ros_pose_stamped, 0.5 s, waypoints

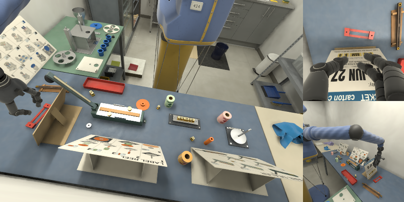R 633 -917 188, -1 1 -100, -96 28 1, 34, tips 0 -27 177, 15 39 178, -15 22 178. Base. Camera 1024 -411 825, -56 13 -82, 7 99 11
pose: {position: {x: 0.6332, y: -0.9172, z: 0.1882}, orientation: {x: -0.598, y: 0.801, z: 0.007, w: 0.000}}
gripper: {position: 0.0343}
thumb: {thumb_x: 0.0000, thumb_y: -0.0265, thumb_z: 0.1768}
index: {index_x: 0.0152, index_y: 0.0386, index_z: 0.1784}
middle: {middle_x: -0.0152, middle_y: 0.0219, middle_z: 0.1778}
base: {forward: 0.0000, left: 0.0000, turn_left: 0.000}

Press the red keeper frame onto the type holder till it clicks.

pose: {position: {x: 0.5853, y: -0.9927, z: 0.0721}, orientation: {x: -0.571, y: 0.821, z: 0.002, w: 0.001}}
gripper: {position: 0.0341}
thumb: {thumb_x: 0.0000, thumb_y: -0.0266, thumb_z: 0.1760}
index: {index_x: 0.0152, index_y: 0.0393, index_z: 0.1779}
middle: {middle_x: -0.0152, middle_y: 0.0218, middle_z: 0.1776}
